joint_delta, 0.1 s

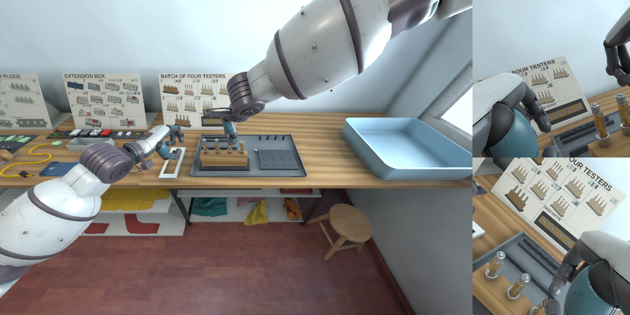R joints 156 20 -134 114 64 -42 94, 721 26 156, 0 2 -100, 97 22 0, 0, tips 23 42 134, 27 69 136, 9 56 78. L joints 42 51 -14 128 33 -45 43, 703 216 134, 45 -39 -80, -85 7 -51, 10, tips 24 -36 133, 26 -80 135, 9 -54 93. Torso joints 392. Base. Head 0 45. Camera 232 -1 544, 71 0 -71, 0 -100 0

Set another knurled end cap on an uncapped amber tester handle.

R494438525481578316719499t501508496i501492496m500500500 L500500500500501500500501t500500500i500500500m500500500 B500500500
